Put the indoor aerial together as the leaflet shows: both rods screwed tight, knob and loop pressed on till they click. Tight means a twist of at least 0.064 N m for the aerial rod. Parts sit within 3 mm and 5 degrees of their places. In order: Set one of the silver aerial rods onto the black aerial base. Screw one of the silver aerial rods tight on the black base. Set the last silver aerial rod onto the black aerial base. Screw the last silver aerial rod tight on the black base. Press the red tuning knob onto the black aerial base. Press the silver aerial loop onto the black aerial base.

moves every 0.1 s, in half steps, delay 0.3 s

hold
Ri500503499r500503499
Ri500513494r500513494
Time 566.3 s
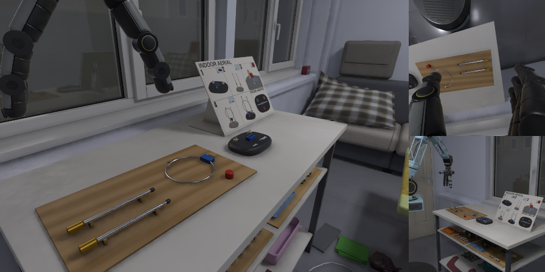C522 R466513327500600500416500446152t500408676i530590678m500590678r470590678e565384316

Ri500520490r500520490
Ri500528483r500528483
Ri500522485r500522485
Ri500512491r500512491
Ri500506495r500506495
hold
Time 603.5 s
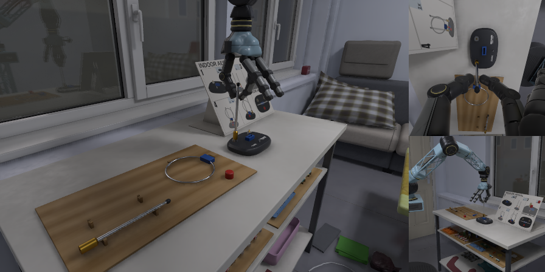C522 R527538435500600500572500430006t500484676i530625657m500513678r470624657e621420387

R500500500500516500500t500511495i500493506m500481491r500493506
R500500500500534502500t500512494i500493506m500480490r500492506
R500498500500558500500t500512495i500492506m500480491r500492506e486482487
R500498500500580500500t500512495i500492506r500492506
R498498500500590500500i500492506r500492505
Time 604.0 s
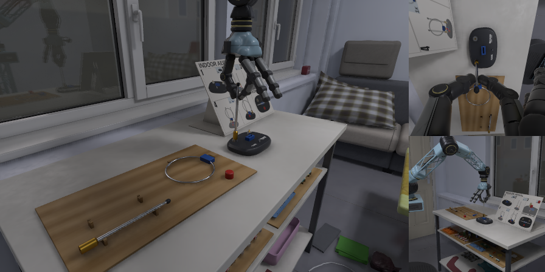C522 R527538435500600500565500424003t500485675i530620661m500511678r470619661e620420387

R500498500500590500500i500492505r500492505
R500498500500590500500i500492505r500492505
R500498500502592500500i500493504r500492505
R500498500502594500500i500492504r500492505
R500498500500596500500r500491504e468480477
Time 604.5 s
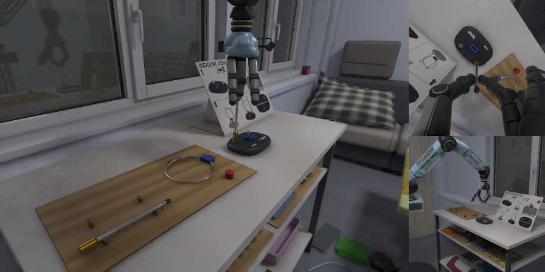C522 R527539435500600500485500401002t500486675i530607671m500511678r470606670e611411380

R500498500500596500500i500494503r500494503
R502498502500594500500i500495502r500496502
R502498500500594500500
R502498500500594500500
R502498500500594498500
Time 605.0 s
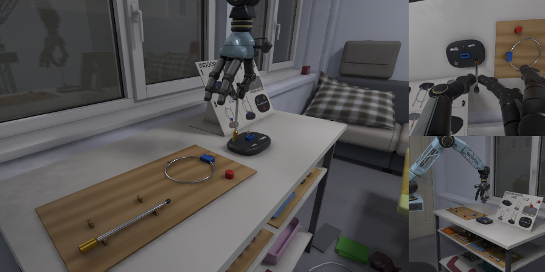C522 R527539435500600500413500451002t500486675i530597675m500511678r470596676e601405373

R500498500500594498500
R502498500500594500500
R502498498500594500500e473488480
R502498498500594500500
R500498500500596500500
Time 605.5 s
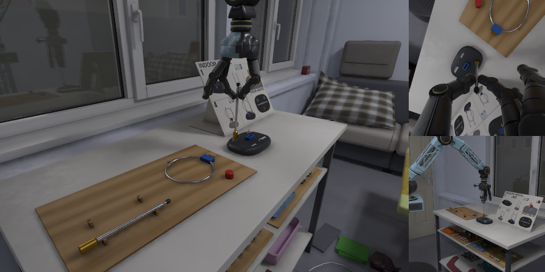C522 R527539435500600500405500530002t500486675i530595676m500511678r470595676e593402368

R500498500500596498500
R500498500500594498500
R502498498502594500500
R502498498502594500500
R502498498500594500500
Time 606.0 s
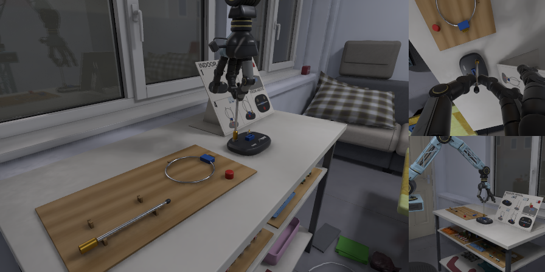C522 R527539435500600500474500597002t500486675i530595676m500511678r470595676e582399361

R500498500500594500500e475498485
R500498500500594500500
R500498500500594500500
R500498500500594500500
R500498498500594500500
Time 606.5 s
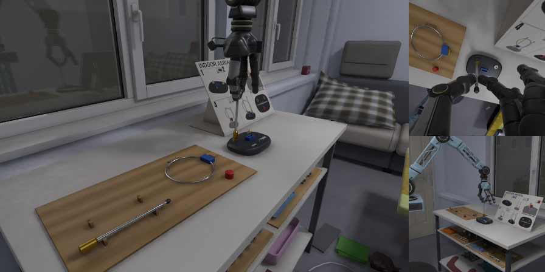C522 R527539435500600500560500580002t500486675i530595676m500511678r470595676e574398356

R500498498500596500500
R500498500500596500500
R500498500500594498500
R500496498500594498500
R500496498500594500500e473504482
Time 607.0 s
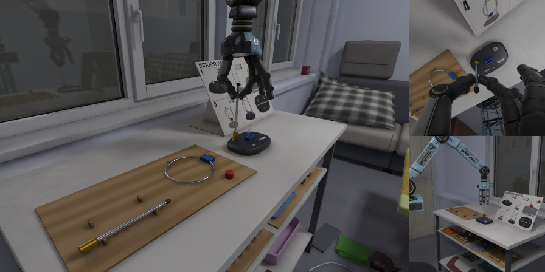C522 R527539435499600500599501510002t500486675i530595676m500511678r470595676e566399352

R500498500502594500500
R500498500500584500500
R498498500500562500500
R500496500500538500500
R502496500500516500500
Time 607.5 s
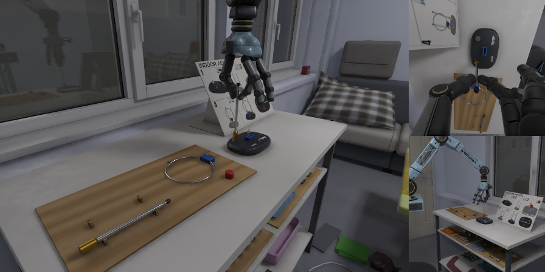C522 R527539435500600500565500424002t500486675i530595676m500511678r470595676e556401346

hold
hold
hold
hold
hold
hold
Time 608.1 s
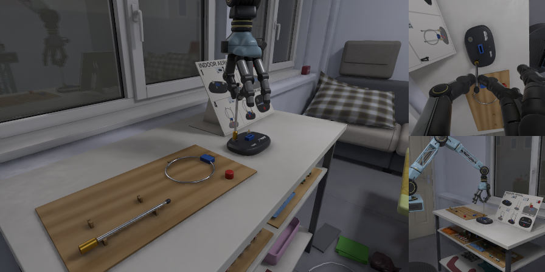C522 R527539435500600500551500414002t500486675i530595676m500511678r470595676e554401346

R502494500
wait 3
R500496500500486500500t500507497m500488495
R500496500500466500500t500501499m500498499
R500496500500438500500t500499500m500501500
R500496498500416500500
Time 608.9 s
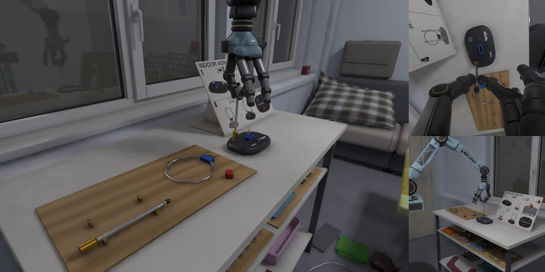C522 R527539435500600500551500414002t500486675i530595676m500511678r470595676e554401346

R500498498500406500500t500500499m500501500
R500500498500406500500t500500499m500501500e539492520
R502502498500406500500t500498500m500502500
R502500500500406500500t500498500
R500500500500406500500
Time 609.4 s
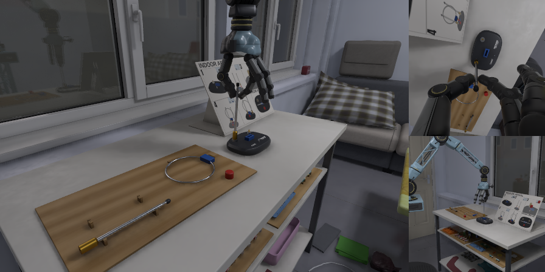C522 R527538435500600500595500468007t500483676i530595676m500513678r470595676e562399350

R500500500500406502500
R500500500498406502500i500513493m500502500r500513493
R500500500498406500500t500501500i500517491r500517491
R500500500500404500500i500517490r500520487
R500498498500404500500i500515490r500516489
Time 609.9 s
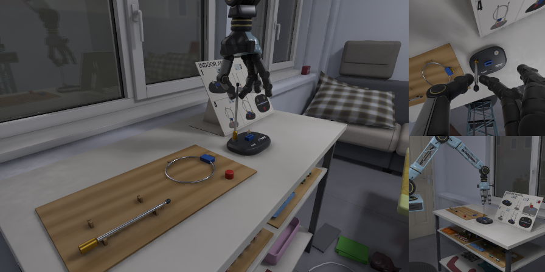C522 R527538435500600501588500547010t500481676i530595676m500514678r470595676e569398353

R500498498500406500500t500500501i500513490r500513490e538502522
R500500500498406500500i500510492r500508493
R502502502498406500500i500506495
R500500500500406502500r500503497
R500500498500406502500r500503497
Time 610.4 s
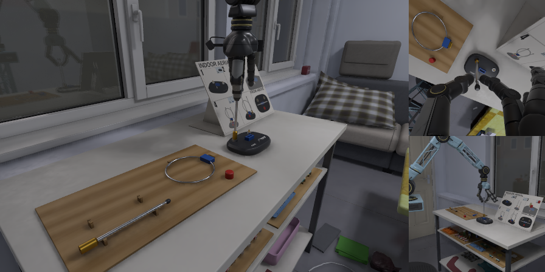C522 R527538435500600501507499600011t500482676i530620661m500516678r470622659e580399360

R502500500500406500500r500503497
R500500502498406500500r500503497
R500500500498406500500r500503497
R502500500500406500500r500506494
R500500500500406500500e536512524
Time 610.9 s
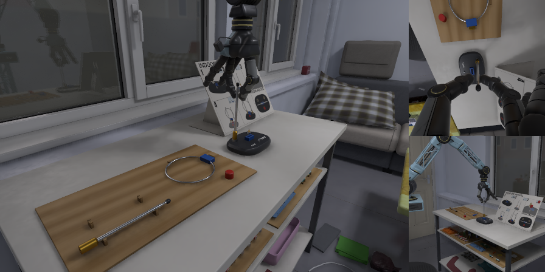C522 R527538435500600501432499574012t500481676i530625657m500516678r470619662e587400364

R500500500500406500500
R502502500500406500500
R500500500500406500500
R498500500500406500500
R500500500500406500500e540522526
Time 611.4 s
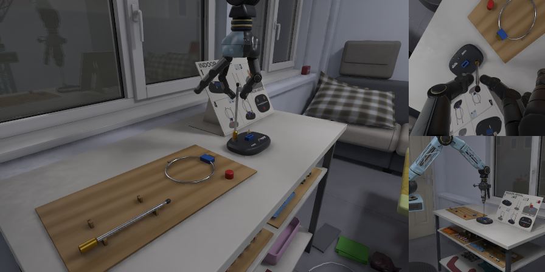C522 R527538435500600500400500492012t500481676i530625657m500516678r470619662e597403370

R502500500500406500500
R500502500498406500500
R500502500498406500500
R498500500500408500500
R500500500500410500500
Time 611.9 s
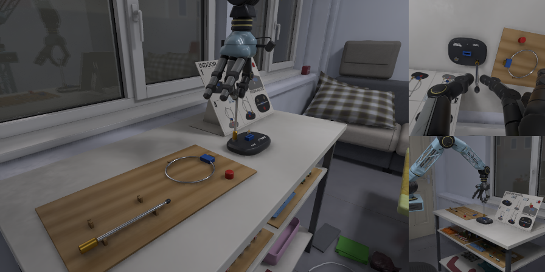C522 R527538435500600500445500416012t500481676i530625657m500516678r470619662e607408376

R500500500500410500500e535532527
R500502500500410500500
R500500500500418500500
R498500500500440500500
R498500500500464500500
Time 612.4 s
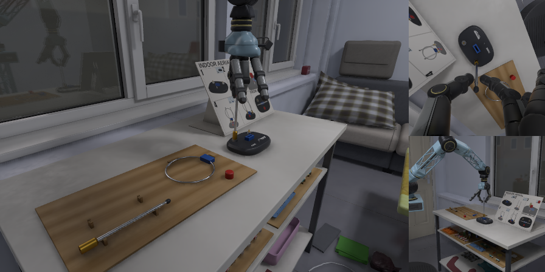C522 R527538435500600500530500405012t500481676i530625657m500516678r470619662e616416383

R502500500500484500500
hold
hold
hold
hold
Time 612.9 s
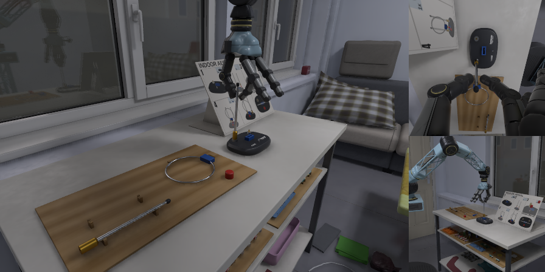C522 R527538435500600500572500431012t500481676i530625657m500516678r470619662e621420387

R498500500
R498502500
hold
hold
hold
Rt500504500m500497500
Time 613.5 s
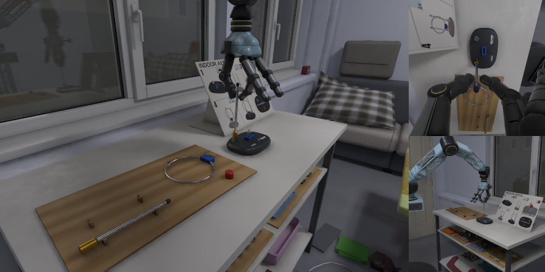C522 R527538435500600500572500430012t500481676i530625657m500516678r470619662e621421387

R498500502t500506500m500494500
Rt500506500
Rt500502499m500494499
Rt500505497i500498501m500492496r500505496
R500500500500502500500t500510495i500493506m500485493r500501499
R500500500500518500500t500515494i500493506m500479490r500496503
R500500500500536500500t500514494i500492506r500493506
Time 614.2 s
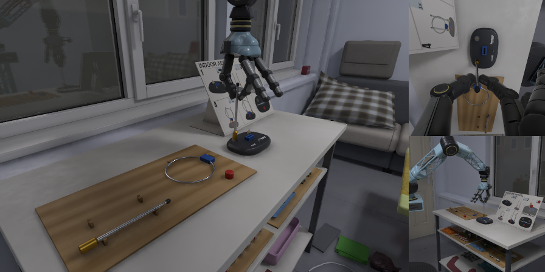C522 R527538435500600500572500430005t500485677i530625657m500513679r470619662e620421387

R500500500500560500500i500492506r500494505e484482487
R500498500500582500500i500492506r500496503
R500498500500590500500i500492505r500496503
R500498500502590500500i500492505
R500498500502592500500i500492505r500498501
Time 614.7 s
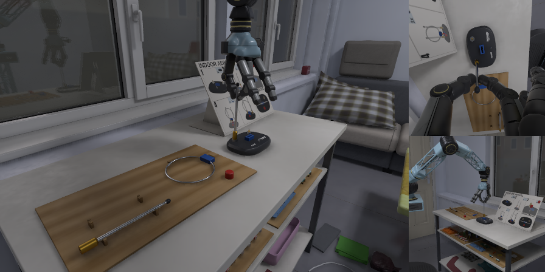C522 R527539435500600500550500414002t500487676i530615665m500512678r470613667e618418386

R500498500500594500500i500492505
R500498500500594500500i500492504e468478477
R500498500500594500500r500497502
R500498500500594500500i500496502r500495503
R498498500500594500500i500497501r500496502
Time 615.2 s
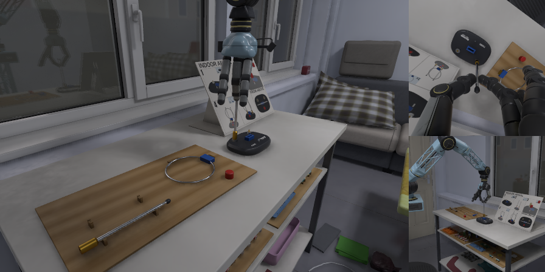C522 R527539435500600500465500406002t500487676i530603673m500512678r470608670e608410379

R500498500502594500500
R500498500500594500500r500498501
R500498500500594500500r500496502
R500498500500594498500e467488479
R500498500500596498500
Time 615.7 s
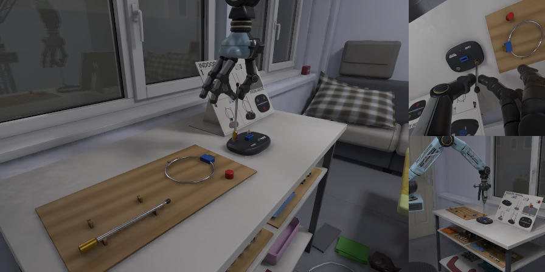C522 R527539435500600500402500478002t500487676i530595676m500512678r470603673e597404371

R500498500500596500500r500498501
R500498500502594500500
R500498500502594500500
R500498500500594500500
R502498500500594500500
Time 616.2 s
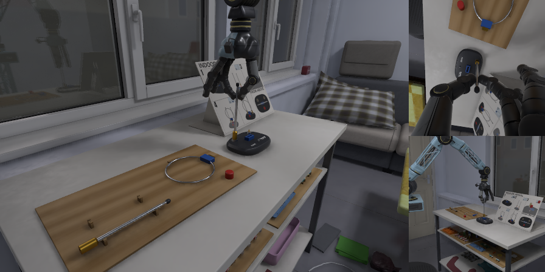C522 R526539435500600500418500557002t500487676i530595676m500512678r470599675e589401366

R500498500500594500500
R500498500500594500500
R502498500500594500500e473496484
R502498500500594500500
R502498500500594498500
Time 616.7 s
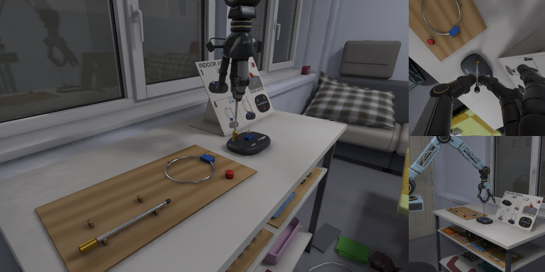C522 R526539435500600500502500600002t500487676i530595676m500512678r470598675e578399359

R500498500500596498500
R500498500500596500500
R500498500502594500500
R500498498502594500500
R500498498500592500500e475502485
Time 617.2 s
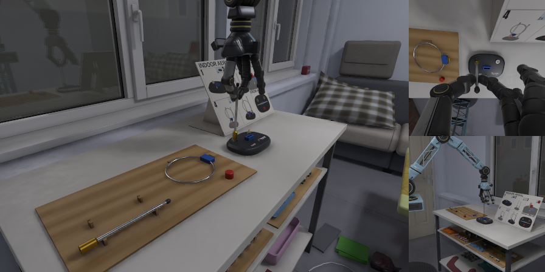C522 R526539435500600500575500566002t500487676i530595676m500512678r470598675e571399355

R500498500500574500500
R500498500500550500500
R500498498500526500500
hold
hold
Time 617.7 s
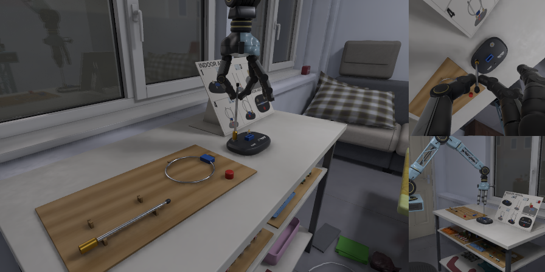C522 R527539435500600500599500488002t500487676i530595676m500512678r470598675e563399351

hold
hold
R500496500500522500500
R500496500500546500500
R500498500500554500500
R500498500500550500500
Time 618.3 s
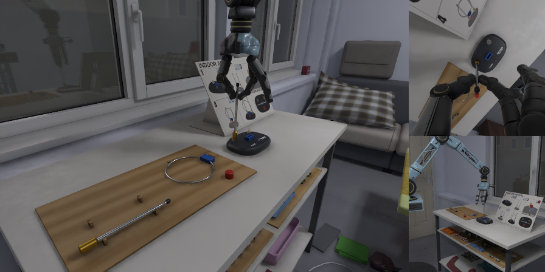C522 R527539435500600500597500477002t500487676i530595676m500512678r470598675e562399350

R500496500500530500500
R500496498500510500500
hold
hold
R500498500
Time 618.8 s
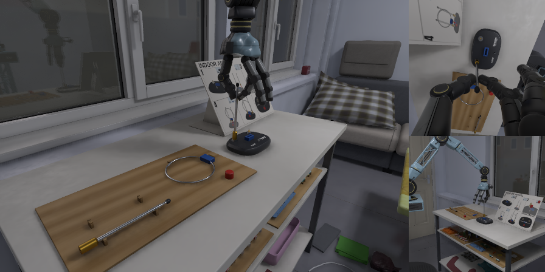C522 R526539435500600500580500440002t500487676i530595676m500512678r470598675e557400348

hold
R500496500
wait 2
R502496500493502503500t500506497m500489495r500499500
R504498501484504507500t500499500m500499500r500501500
R505512505471506515500m500501500r500501500
R505528507459508520500e518550583
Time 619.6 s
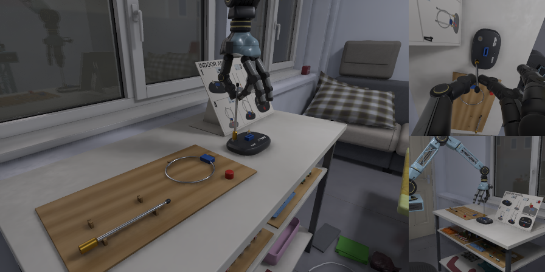C522 R527539435500600500580500440002t500487676i530595676m500512678r470598675e557400348

R506544509450508527500t500500499m500501500r500499500e516574603
R507552507447508530500m500501500e528588616
R507558507456506526500t500495500i500502499m500505500r500501499e543586611
R505564505465504522500t500491500i500515492m500509500r500514492e541580592
R502570500479502514500t500490500i500520489r500516490e521568567
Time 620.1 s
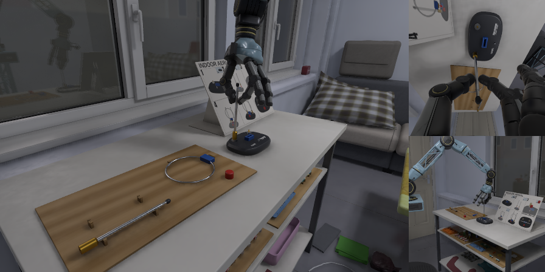C522 R527544436486595471577493437006t500484676i530595676m500513678r470599675e561411365

R502574500491502506500t500494500i500520488r500516489
R502568498t500498500i500516489r500513490
R500560500i500510492r500511492
R500542500i500506495r500507494
R500524500i500503497r500504497
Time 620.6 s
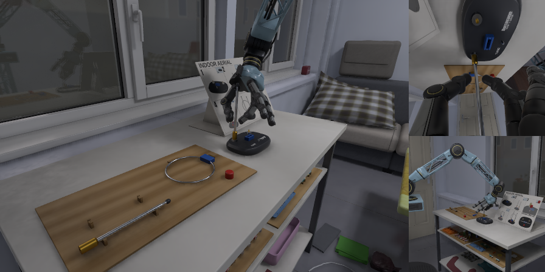C522 R528563436471580448577487437024t500475676i530616664m500522678r470615665e567432387

R502512498i500502498r500502498
hold
R500500500
hold
hold
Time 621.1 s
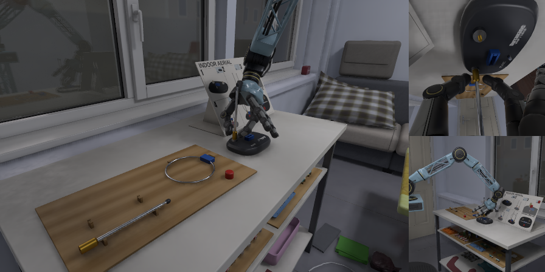C522 R528571436470580448576488437024t500475676i530624657m500523678r470624657e566436390

hold
R500500502t500501500m500498500
R500502502t500505500m500494500
R500504502
Rt500505500m500494500
Rt500505500m500494500
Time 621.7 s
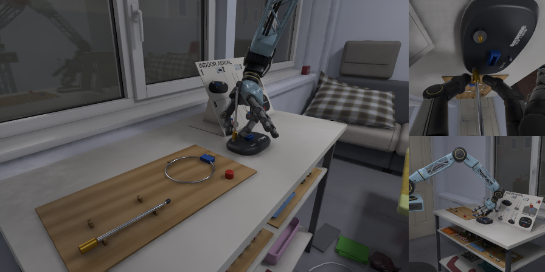C522 R527571437470581449576488437023t500475676i530625657m500522678r470624657e566436390

Rt500505500m500499499
R500500500500504500500t500505498i500499501m500490496r500500501
R500500498500510500500t500517492i500494505m500471485r500495505
R502498498500520500500t500528485i500493506m500455473r500493506
R502498498500530500500t500532482i500492506m500451467r500491508
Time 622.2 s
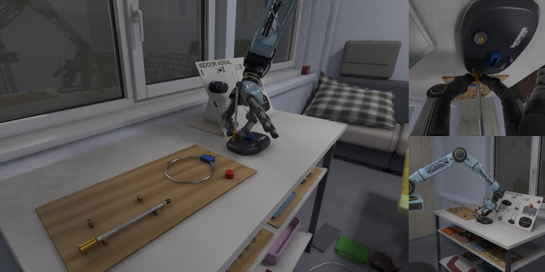C522 R527572437470581449576488436012t500481676i530624657m500517679r470625657e566437390

R503498496500538500500i500492506m500452468r500492507
R503498496502542500500i500492506r500492506
R503498496502542500500i500492505r500493505
R503496496500542500500i500492505r500495503
R502498498500540500500i500492505
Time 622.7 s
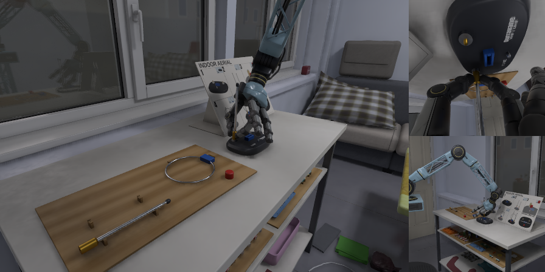C522 R528572436456581460554488417008t500483675i530613666m500515677r470613666e570430387

R503498496500534500500i500492505
R503498496500524500500i500492505m500453469r500504498
R500498498500514500500
hold
hold
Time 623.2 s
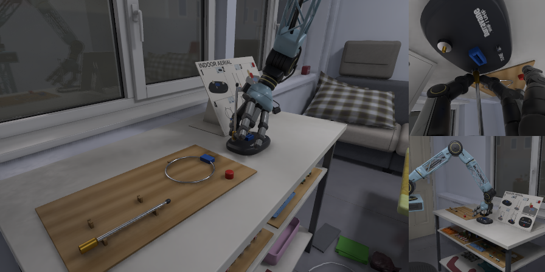C522 R528572436446581476525488404008t500483675i530601674m500514677r470603673e574423384

R500498500498502500500t500524488m500463480
Rt500509497m500486495r500499500
Rt500499500i500501500m500499500r500499501
Rm500501500
Rt500500499
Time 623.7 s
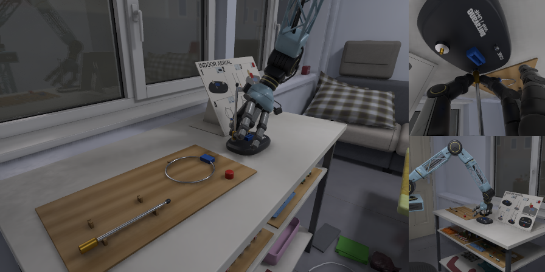C522 R528572436445581477522488403009t500482675i530598675m500514677r470607671e575423384

Rt500500499m500500499
Rt500498499m500501499
Rt500495500i500508495m500505500r500506496
Rt500494500i500515490m500507500r500512491
Rt500496501m500505501
R504496501t500497500i500513491m500504500r500509493
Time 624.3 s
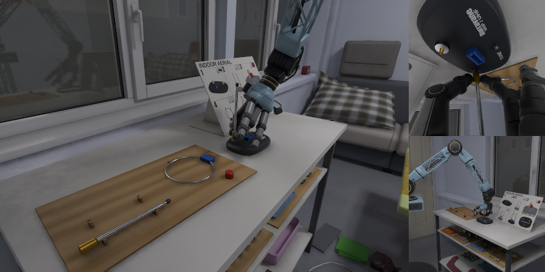C522 R528572436445581477522487403015t500479675i530599675m500517677r470607671e575423384

R508492502i500512490r500509492
R518486504502498500500t500499500i500510492r500509492
R527480506504496501500r500505496
R537472497507488504500r500503497
R544466482513476507500r500505496
